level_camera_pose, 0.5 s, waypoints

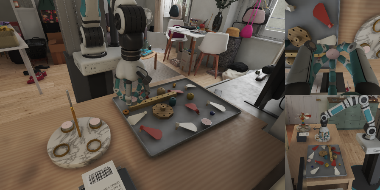R -29 312 450, 0 100 1, -91 0 41, 31, tips 0 -29 146, 28 -7 147, 13 18 146, -11 15 144, -20 -4 149. Base. Camera 431, 2 56 83, 100 -3 0
R493578362500600501409500541031t500500500i500500500m500500500r500500500l500500500 B500500500

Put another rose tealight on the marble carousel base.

R472584334500600500414500551016t500506498i485504494m494489495r503495497l520503490
